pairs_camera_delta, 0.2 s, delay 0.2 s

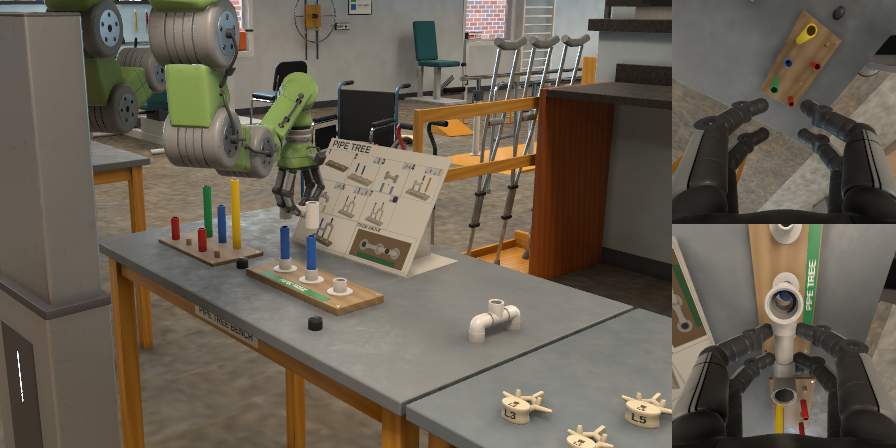R -82 -37 1823, 0 97 26, -76 17 -62, 20, tips 18 -17 146, 18 19 146, -18 18 146, -18 -18 146. L -337 -272 2087, 0 97 26, -35 24 -90, 32, tips 18 24 146, 18 -24 147, -18 -25 147, -18 24 146. Base. Camera 1467, 0 -97 -26

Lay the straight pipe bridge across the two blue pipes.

R: position x=-3 y=+21 z=+3 rotation rx=-0.1 ry=+0.0 rz=+0.1 grip=-15 thumb thumb_x=+0 thumb_y=+23 thumb_z=-11 index index_x=+0 index_y=-33 index_z=-17 middle middle_x=+0 middle_y=-33 middle_z=-17 ring ring_x=+0 ring_y=+33 ring_z=-17 | L: position x=+0 y=+0 z=+1 grip=-1 thumb thumb_x=+0 thumb_y=+0 thumb_z=+0 index index_x=+0 index_y=+0 index_z=+0 middle middle_x=+0 middle_y=+1 middle_z=+0 ring ring_x=+0 ring_y=+0 ring_z=+0 | base forward=+0 left=+0 turn_left=+0.0
